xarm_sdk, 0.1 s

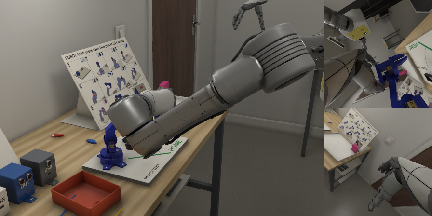R 498 -361 302, 0 0 -100, 96 29 0, 104, tips 9 -10 133, 25 112 135, 6 113 135, -11 113 131. L 536 447 198, 69 -70 -18, 71 70 -5, 38, tips 13 -15 134, 16 -89 135, 7 -49 67, -12 -47 60. Camera 52 1268 545, 45 -81 -36, -87 -48 0
right.set_servo_cartesian([497.8, -360.9, 301.8, 179.7, 0.0, 106.9])
right.set_gripper_position(850)
right.move_thumb(8.8, -9.9, 133.1)
right.move_index(24.9, 112.3, 134.9)
right.move_middle(6.5, 112.7, 135.3)
right.move_ring(-11.4, 113.1, 131.3)
left.set_servo_cartesian([536.0, 446.5, 197.6, -163.9, 79.5, 150.7])
left.set_gripper_position(309)
left.move_thumb(12.8, -15.3, 133.7)
left.move_index(15.8, -89.4, 135.2)
left.move_middle(7.1, -48.9, 67.4)
left.move_ring(-11.5, -46.5, 60.1)

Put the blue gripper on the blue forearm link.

right.set_servo_cartesian([498.2, -360.6, 301.8, 179.7, 0.0, 106.9])
right.move_middle(6.5, 112.7, 135.4)
left.set_servo_cartesian([537.1, 444.8, 193.4, -175.5, 77.6, 139.4])
left.set_gripper_position(182)
left.move_thumb(11.7, -55.7, 121.9)
left.move_index(21.4, -44.3, 122.4)
left.move_middle(7.1, -48.5, 67.6)
left.move_ring(-11.5, -46.3, 60.3)
